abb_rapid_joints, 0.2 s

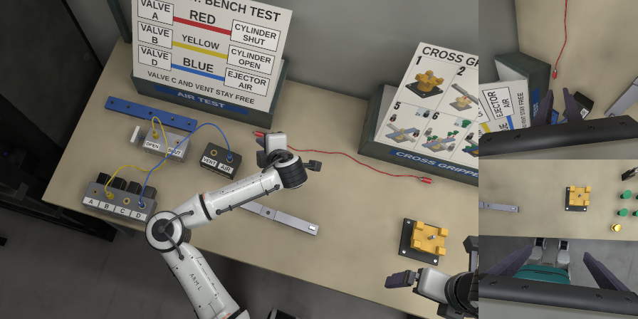R joints 128 22 -85 107 -50 97 -91, 301 -46 1118, 0 0 -100, 0 -100 0, 128. L joints 84 62 -77 108 54 -96 -19, 543 410 967, 43 40 -81, -73 -37 -57, 25. Torso joints 319. Base. Camera 130 309 2024, 31 13 -94, 39 -92 1
T_ROB_R: MoveAbsJ [128.4,22.5,-85.0,107.1,-50.1,97.1,-91.2], vmax, fine, tool0;
T_ROB_R: g_MoveTo 128.0;
T_ROB_L: MoveAbsJ [84.4,62.3,-76.8,108.4,54.1,-96.1,-19.4], vmax, fine, tool0;
T_ROB_L: g_MoveTo 24.5;
Set_torso [318.5];
Set_base [0.0,0.0,0.0];

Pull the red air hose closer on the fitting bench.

T_ROB_R: MoveAbsJ [128.2,22.6,-85.0,107.3,-50.2,96.9,-91.2], vmax, fine, tool0;
T_ROB_L: MoveAbsJ [86.4,49.4,-83.0,95.9,50.3,-101.5,-33.7], vmax, fine, tool0;
Set_torso [320.0];
Set_base [0.1,0.0,0.0];
